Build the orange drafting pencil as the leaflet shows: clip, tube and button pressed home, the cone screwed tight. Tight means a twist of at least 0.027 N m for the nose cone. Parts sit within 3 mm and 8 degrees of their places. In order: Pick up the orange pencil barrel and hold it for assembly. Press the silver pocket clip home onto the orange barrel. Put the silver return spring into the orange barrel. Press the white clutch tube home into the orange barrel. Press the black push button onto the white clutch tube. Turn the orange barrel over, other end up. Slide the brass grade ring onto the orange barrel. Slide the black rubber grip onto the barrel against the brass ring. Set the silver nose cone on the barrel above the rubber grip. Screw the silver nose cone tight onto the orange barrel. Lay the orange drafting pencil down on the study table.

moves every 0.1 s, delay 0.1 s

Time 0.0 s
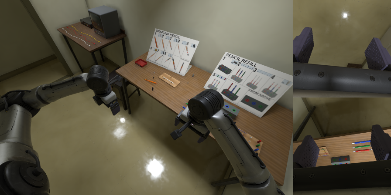C551 R544619305500600500427500568094e580604239 L456624338500600500574500432094e379597320

hold
B502500502
B506500507
B513500514
B520500522
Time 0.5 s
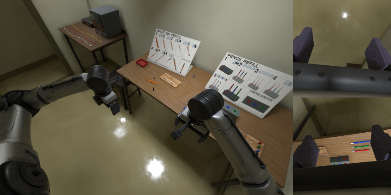C551 R541622302500600500426500568094e578607235 L453627335500600500574500433094e377600317

B526499529
B532499535
B538498541
B544496546
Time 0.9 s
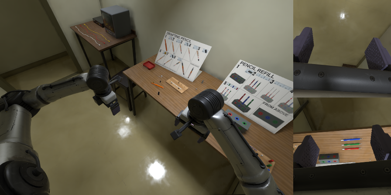C552 R539619301500600500426500567094e576604233 L451624334500600500574500433094e375597315

B550494551
B554491556
B558488560
B561485563
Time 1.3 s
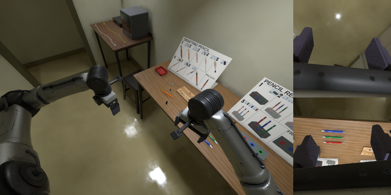C551 R545621305500600500425500566094e581606236 L457625336500600500575500434094e380598317

B563481566
B564476568
B565472570
B564470569
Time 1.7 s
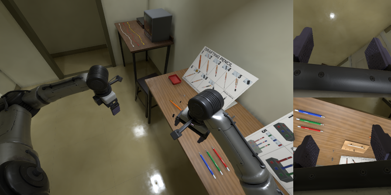C551 R545619308500600500424500565094e581604239 L456624338500600500576500435094e379597318

B562467569
B558463567
B554461566
B550462563
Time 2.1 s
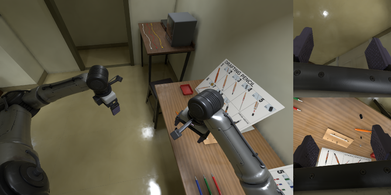C551 R546615305500600500425500566094e581600236 L457620336500600500575500434094e380593317

B545462560
B539462556
B534464552
B529467546
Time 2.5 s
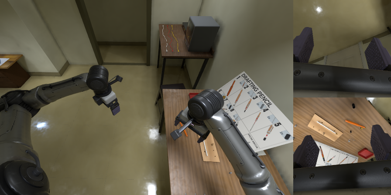C551 R543620304500600500425500566094e579605237 L455625335500600500575500434094e377598317

B524470541
B519475534
B515480528
B511484521
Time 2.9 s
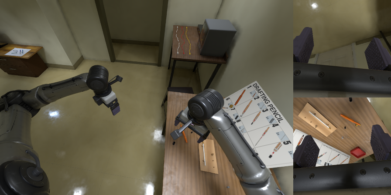C551 R544619303500600500425500567094e580604237 L456624335500600500575500433094e379597317

B507489514
B503494507
hold
hold
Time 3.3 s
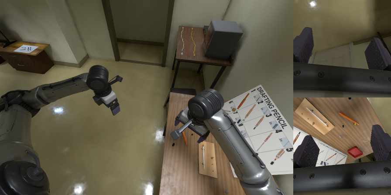C551 R542617303500600500426500567094e579603237 L454622335500600500574500433094e377595316

hold
hold
hold
hold
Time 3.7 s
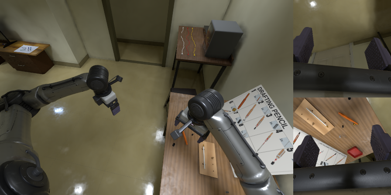C551 R542617303500600500426500567094e579603237 L454622335500600500574500433094e377595316

hold
Le500495501
Le495482502
Le494468504
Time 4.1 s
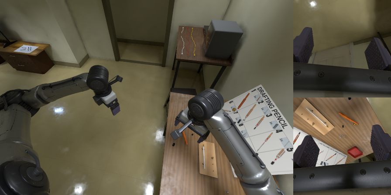C551 R542617303500600500426500567094e579603237 L454622335500600500574500433094e377594316

Le495466504
Le497471503
Le499478502
Le499484501
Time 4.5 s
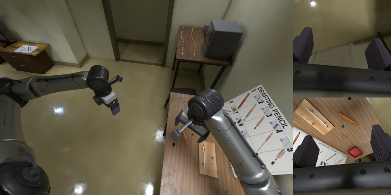C551 R542617303500600500426500567094e579603237 L454622335499600500574501433094e374581318

Le500488501
hold
Le499492501
hold
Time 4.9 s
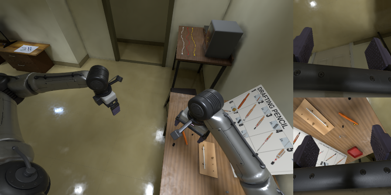C551 R542617303500600500426500567094e579603237 L454622335500600500574500433094e374576318

Le500495501
hold
Le500496501
hold
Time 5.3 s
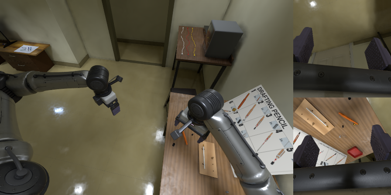C551 R542618303500600500426500567094e579603237 L454622335500600500574500433094e374574318

hold
Le500499501
Re501500500 Le500495501
hold
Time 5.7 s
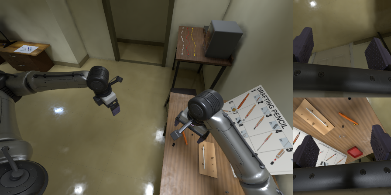C551 R542618303500600500426500567094e579603237 L454623335500600500574500433094e374573318

hold
hold
hold
Le500499501
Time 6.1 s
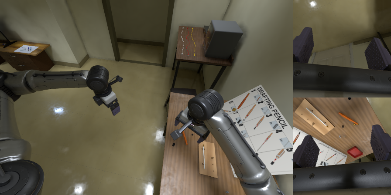C551 R542618303500600500426500567094e579603237 L454623335500600500574500433094e374572318

hold
hold
hold
R502506501500497500500e505495498
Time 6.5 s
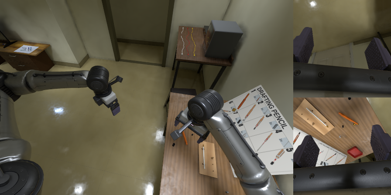C551 R542618303500600500426500567094e579603237 L454623335500600500574500433094e374572318

R504513504500494500460e509490497
R509523507500489500460e511489496
R512533509500483500460e511489495
R515542512500479500460e507493496
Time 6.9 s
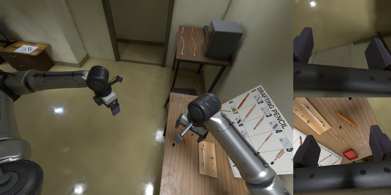C551 R544626305500600500418500557084e582599236 L454623335500600500574500433094e374572318

R517548514500476500464e500504498
R517550514501474500500e495512500
R516551514501474500500e490516501
R516550514500476500500e485519503
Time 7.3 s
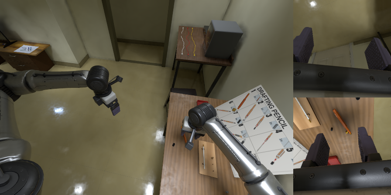C551 R552647311500600500403500523048e583600235 L454623335500600500574500433094e374572318

R515547513500479500500
R511539509501483500500
R508530506501488500500
R504519504500494500500
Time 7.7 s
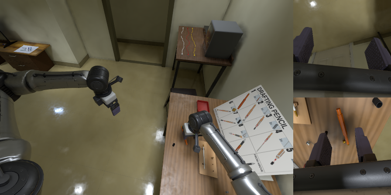C551 R558666316500600500400500494044e576607237 L454623335500600500574500433094e374572318

R501510502500498500500
R499504501
hold
hold
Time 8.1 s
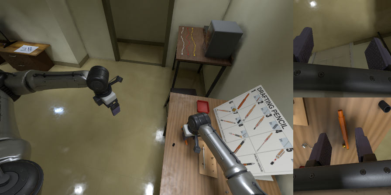C551 R558670317500600500401500490044e574609238 L454623335500600500574500433094e374572318

hold
R500505501500500500478
R500512503
R499520505
R499526506
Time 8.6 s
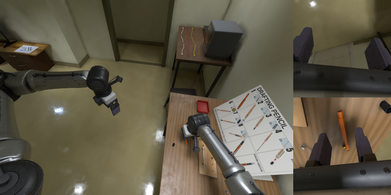C551 R558673317500600500400500490044e572610239 L454623335500600500574500433094e374572318

R499526505
R499522502
R500515501
R500509500
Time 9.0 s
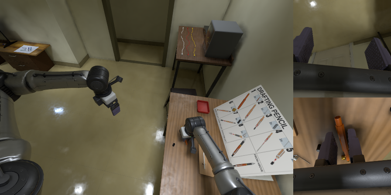C551 R558683319500600500400499490022e564614241 L454623335500600500574500433094e374572318

hold
hold
R500500500500500500478
hold
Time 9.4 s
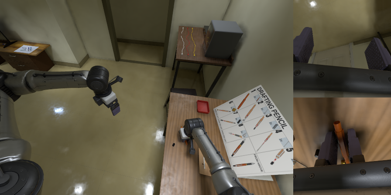C551 R558686319500600500401500490022e563614242 L454623335500600500574500433094e374572318

hold
hold
hold
hold
hold
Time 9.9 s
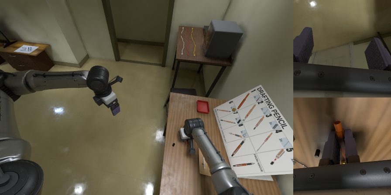C551 R558686319500600500401500490012e563614242 L454623335500600500574500433094e374572318

hold
R500496500
R500490500
R501482500501498499500
R500476499502495499500
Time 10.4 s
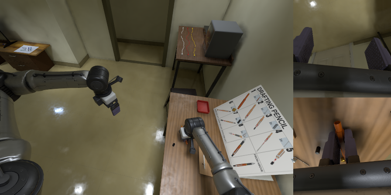C551 R557683319500600500401500490012e564614241 L454623335500600500574500433094e374572318

R497476496504490498500e523490491
R495479494506483496500
R493484492509474492500
R491489490512467490500
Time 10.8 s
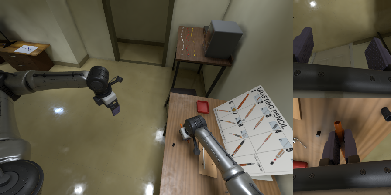C551 R556673317505600509405507469012e574610237 L454623335500600500574500433094e374572318

R490491488512466488500
R490492488510468487500
R489492489509467484500
R489492489509466481500e515487492
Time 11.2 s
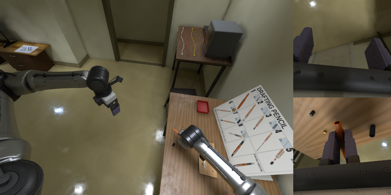C551 R552669312514594530435532431012e584609229 L454623335500600500574500433094e374572318

R490492489509468480500e513485495
R490492489508470479500
R490491489507472477500
R490491489506472476500
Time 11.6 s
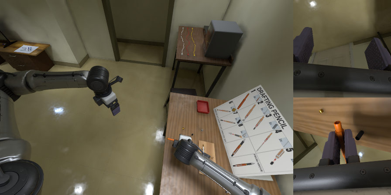C551 R547665307522583552488555417012e590603227 L454623335500600500574500433094e374572318

R489491488505473473500
R489491487505474470500
R489490488505475469500
R489491489504478470500e493481516
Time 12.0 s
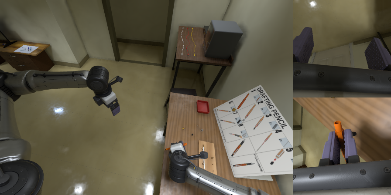C551 R542661302529566569546554429012e591596229 L454623335500600500574500433094e374572318

R489491488503480468500
R489490488503482466500e488492515
R489490488503484466500e492509505
R489491488502486466500e494517500
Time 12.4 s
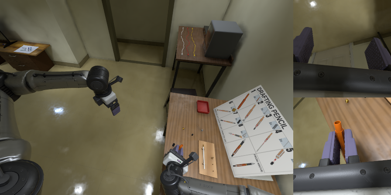C551 R537656296534545582584523452012e587590235 L454623335500600500574500433094e374572318

R490492488502488468500e495520497
R491492490502491472500e497519495
R494495493501494479500e499518493
R497497496500497487500e501513493
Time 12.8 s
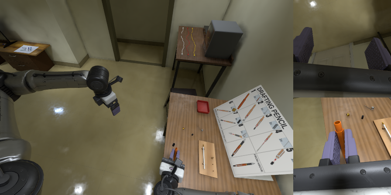C551 R533652291537526589593483467012e585597234 L454623335500600500574500433094e374572318

R499498498e501507496
R500500499501499499500e501502498
R500500500
R500500500500500500500
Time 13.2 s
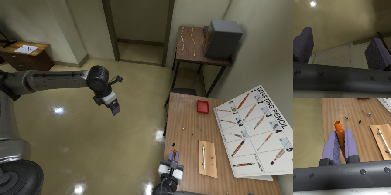C551 R533652291536523590592476469012e585601232 L454623335500600500574500433094e374572318

B500500499
B500500491
B500500475
B500500459
R502500500 B500500446
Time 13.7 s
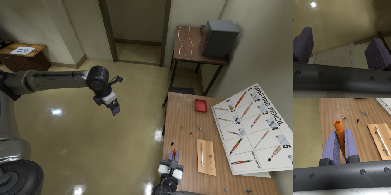C551 R535650294539523589591476467012e586599234 L457621340500600500573500431094e377570325

B500500438
B500500435
B500500438
B500500446
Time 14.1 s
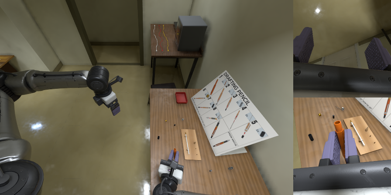C551 R532651285540523589591476466012e582600225 L454622332500600500572500431094e374571318

B500500460
B500500476
B500500491
hold
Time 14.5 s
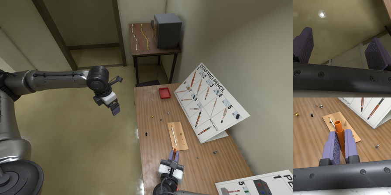C551 R533654288537523590592476468012e585603230 L454625334500600500574500433094e374574317

hold
hold
hold
L506504502500504500500
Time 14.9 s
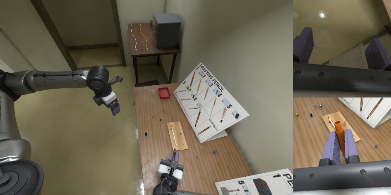C551 R532654289537523590592476469012e584603230 L453625333500600500574500433094e374574317

L514508505500509500460
L526515510500516500460
L536521514500523500460
L544527517500528500500
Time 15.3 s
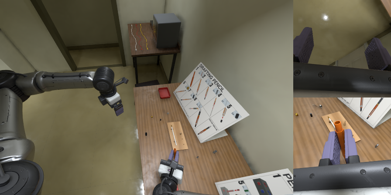C551 R532654289537523590592476469012e585603230 L459629336500600500564500423094e380579321

L549530519501531500460
L552530519501532499460
L552530519500532499460
L549530519500532500467
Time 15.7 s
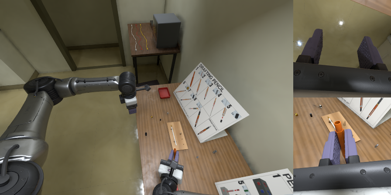C551 R532654289537523590592476468012e584603230 L480641344500600500524500403059e400594330

L547528519501531500500e549516508
L548528519501531499500e551513506
L551530520501532499500e555514502
L552531520501533499500e557513498
